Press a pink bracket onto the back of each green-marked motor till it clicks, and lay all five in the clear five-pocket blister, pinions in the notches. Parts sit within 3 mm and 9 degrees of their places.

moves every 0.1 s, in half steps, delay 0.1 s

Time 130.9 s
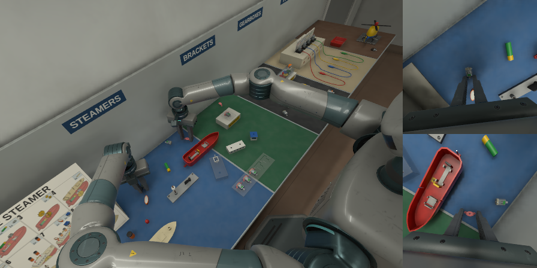C549 R455698409500600500406500534023e541623411 L412697342501600500593500536017e434606263

hold
hold
hold
R503488500 L503482500
R504472499 L504464501
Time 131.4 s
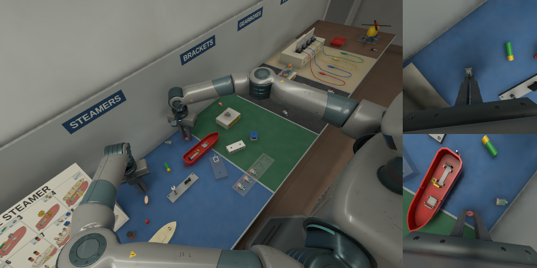C549 R455698408500600500406500534023e541623411 L412697342500600500593500536004e434606262

R506444497499502501500 L511432503503506497500
R511418494496504504500 L524408507507514493500
R523398486484510513500 L552394518517532486500e506472475
R538386473473518521500e579450573 L586396530527550479500e506480463
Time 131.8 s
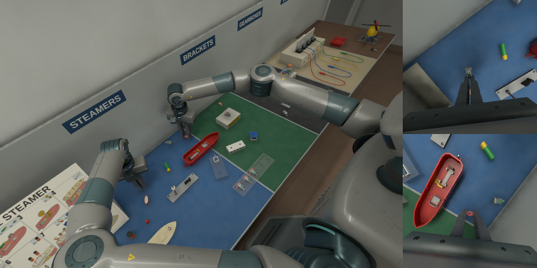C549 R455691408499600499406499535023e542620412 L413689342501600502594498533004e434603260

R561390459462526530500 L623416544538564476500e500500458
R583398445455530534500 L650442554547572476500e496522459
R603414433449530534500 L667464559552574479500e491542463
R614426428446530534500 L674478561557574480500e490552467
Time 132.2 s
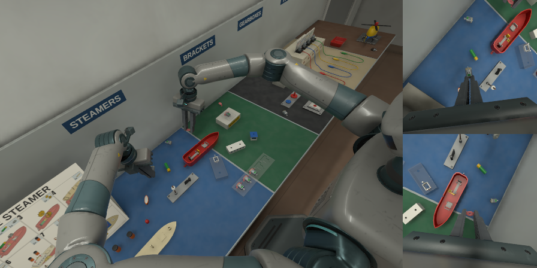C549 R463674403484598485412493546023e558612427 L429675348515597517599484501004e435601254

R619438426446528531500 L675484559561572484500e490556476
R614446425448526527500 L671486561564568487500e490560484
R600458428452520523500 L656486559561560490500e490562493
R581470431458516517500 L639488556557550491500e492556506
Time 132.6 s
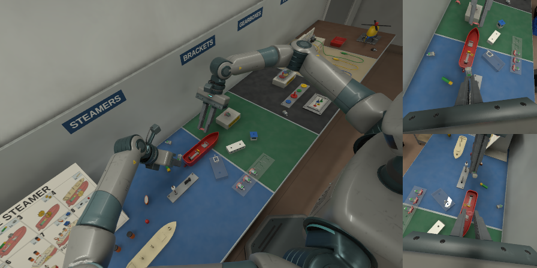C549 R480664392463585464422492562023e586616443 L456672358534587536589483457004e434609249

R552490436467512513500 L615490552547540496500e493546518
R524506442475508509500 L592494547537528497500
R504516456 L568496537524518499500
R493516470492502503500 L547498527
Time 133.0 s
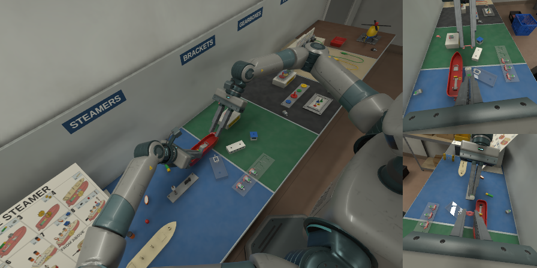C549 R490661381452573451428499569023e600623447 L476671367547574548575496433004e433616250

L527498516507504499500
R497504492
hold
hold
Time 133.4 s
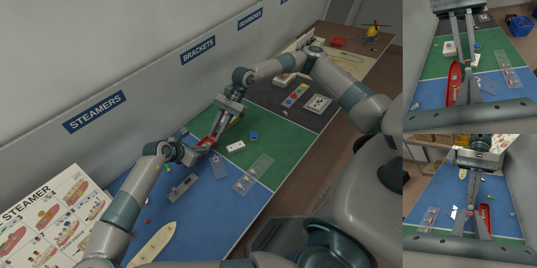C549 R489663378451571449428501570023e599626447 L482671370550571550572499430004e432618253

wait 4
R501500499 L501498499
hold
hold
R501498499
hold
hold
R497500497501500501500
R492504494503500500500
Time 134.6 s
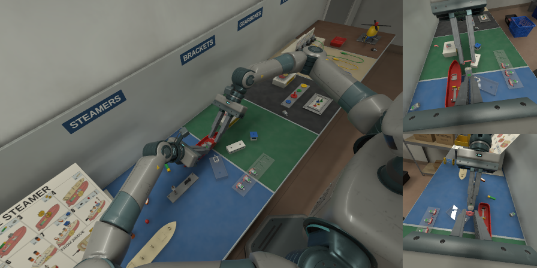C549 R489663377451571449428501570023e599626447 L482671370550571550572499430004e432618253

R490508493
R492510492
R494508492
R496504493
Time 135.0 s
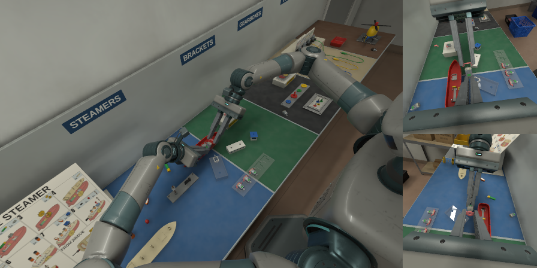C549 R488664377451571450428500570023e597626447 L482671370550571550572499430004e432618253

R497498494
R497496494
R496494493
R496496493
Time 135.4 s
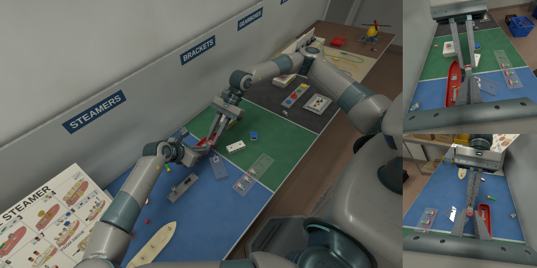C549 R487665376451572450428500570023e596626446 L482671370550571550572499430004e432618253

R496496493
R496494493
hold
R497494494
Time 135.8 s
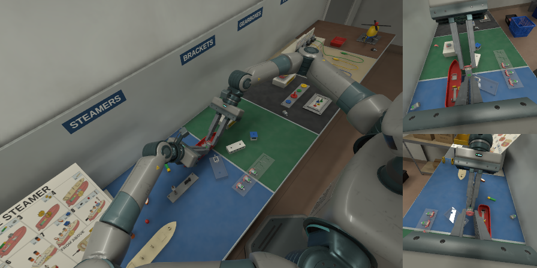C549 R486665375451572450428500570023e595625446 L481671370550571550572499430004e432618252

R497496494
hold
hold
R503500500
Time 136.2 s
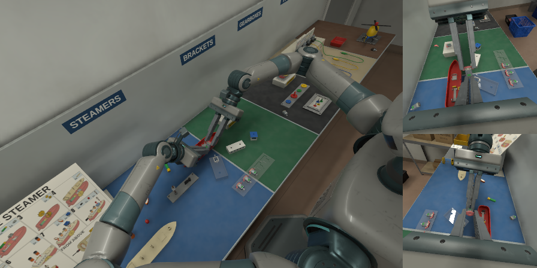C549 R485664374451572450428500570023e594625446 L482671370550571551572499430004e432618252

R503502500
R503504500 L504498501
R499508496 L507494504
R494512492 L510488507
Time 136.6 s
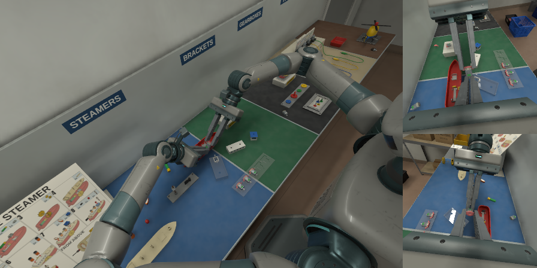C549 R485664374451571450428500570023e594625446 L482671370549571550572499430004e432618253

R489516486 L513480510503502500500
R486522483 L517474514504502499500
R484524479 L523472517507502496500
R484528479 L525468520
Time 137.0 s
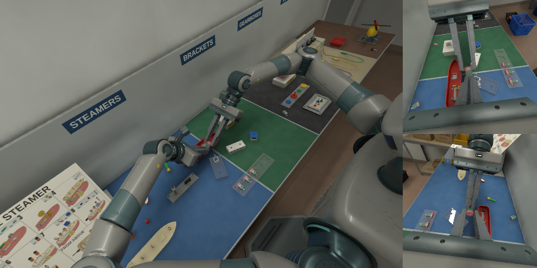C549 R485665374451572450428500570023e593626446 L481671370548573549572499430004e432617254

R484528479
hold
R491520483 L523476514
R496512487 L517486508
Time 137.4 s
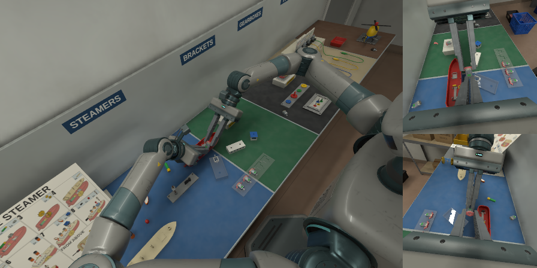C549 R485665374451572450428500570023e593626446 L481671370547574548572499431004e432616254

R500504492 L511494503
R503498497 L504500499
R503496497 L503500497507500496500
hold
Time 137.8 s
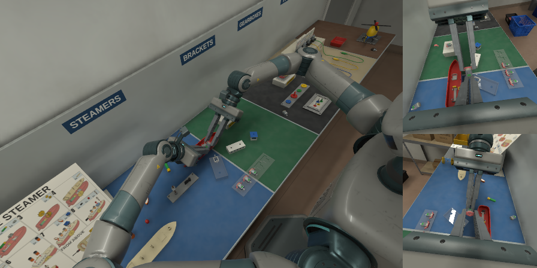C549 R485665374451572450428500570023e593626446 L482671370549571550572500430004e432618253

hold
hold
hold
L501502499
R501498501501502501513
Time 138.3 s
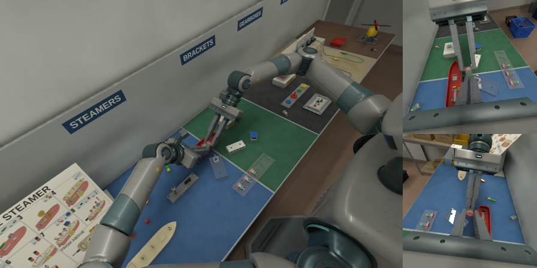C549 R485664374451572450428500570023e593626446 L482671370550569552572500430004e432619252

hold
hold
R503498500500500500500
hold
hold
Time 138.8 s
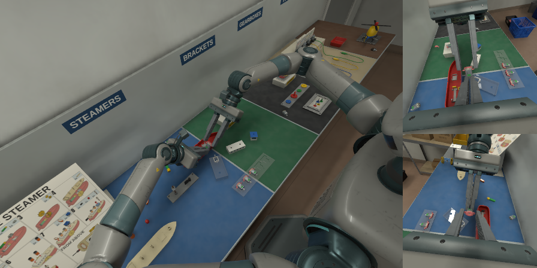C549 R485664374451572451429499570036e594625446 L482671370550569552572500430004e432619251

hold
R511490508
R521482521504496501500 L504498499
R535476552516488501500e534478508 L514498497494496500500
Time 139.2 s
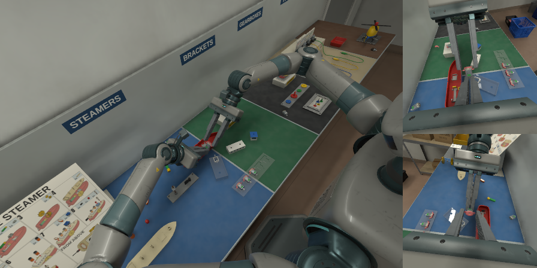C549 R485664375451572451429499570036e594625446 L481671370550569552572500430004e432619251

R545474582528476503490e535466507 L527498496487490499500
R548482619545462503500 L551500494473478496500
R548494644557450503500 L572502490460464494500
R541504651559444500500 L589506487450452496500e517398576
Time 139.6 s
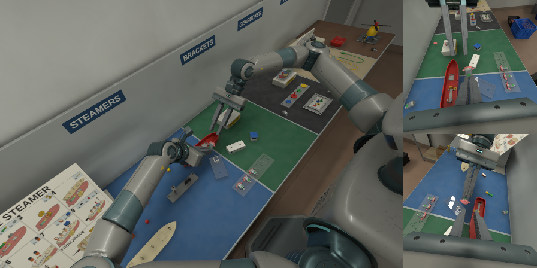C549 R492661388456579457420487558026e600621447 L486671369548573549576493436004e432616253

R536510648555444499500 L599506483445444496500e527382592
R528512641551446494500 L603506481443440497500e543366610
R527514640549446493500 L605506480445434499500e562356624
R526514639548444491500 L606506479445430501500e581354634
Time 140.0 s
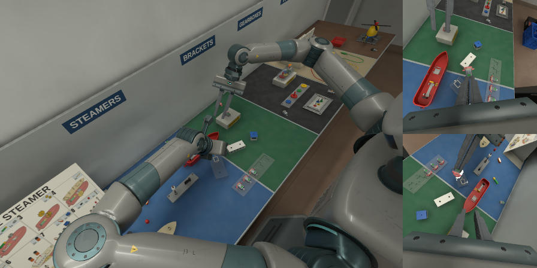C549 R497662412468590471407475525026e602617447 L502673367536585538591477466004e436599267

R527514643548442489500 L610506477448424504500e602356644
R527514648545438486500 L615506476448418507500e625364653
R527514648545438483500 L619510474449414511500e652372660
R526514644542438480500 L622516474451410516500
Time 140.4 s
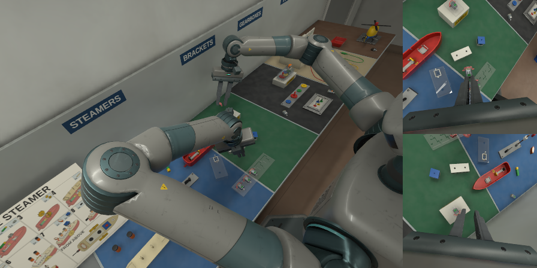C549 R501665435481597486403479488026e599614446 L519674364521595523596476513004e451575289

R524512631537444480500 L616528474456412518500
R521510612530452482500 L599542477465420521500
R514506588524464484500 L575558482475436517500
R509504562517474489500 L548572486484458513500
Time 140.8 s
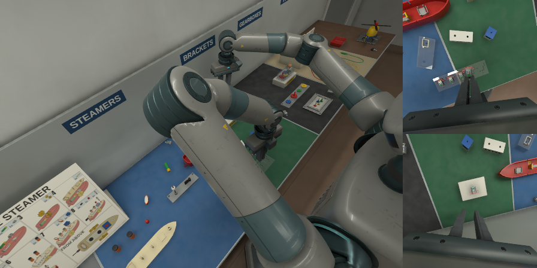C549 R505667456493600500410493456026e594612445 L537679361503600505580494559004e480558314

R504502538 L527572490493476507500
R501500518506492497500 L511562494
L504540496500496500500
L501522496
